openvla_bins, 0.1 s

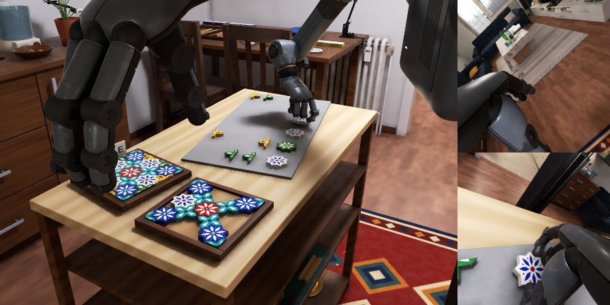R 226 -103 1309, 1 90 43, 40 39 -83, 26, tips 17 17 108, 27 75 109, 6 44 72, -13 40 64. L -65 -15 314, 1 90 43, 63 -34 69, 96, tips 17 13 122, 29 -106 123, 6 -107 125, -18 -107 121. Base. Camera 1285, -1 -90 -44

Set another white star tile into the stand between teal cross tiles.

124 126 119 128 128 128 29 128 128 128 127 127 128 128 128 126 128 128 126 128 128 128 128 128 128 255 128 128 128 128 128 128 128 128 128 128 128 128 128 128 128
